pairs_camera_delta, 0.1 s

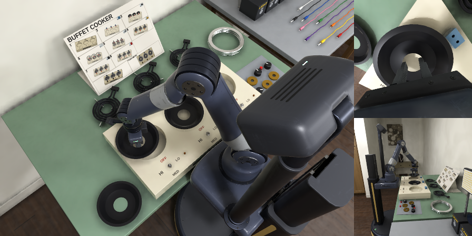R -156 88 1112, 0 50 87, -18 -85 49, 33. Base. Camera 1118, 0 -50 -87

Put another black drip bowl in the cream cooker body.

position x=+27 y=-5 z=+15 rotation rx=+0.1 ry=+0.3 rz=-0.1 grip=+3 | base forward=+0 left=+0 turn_left=+0.0
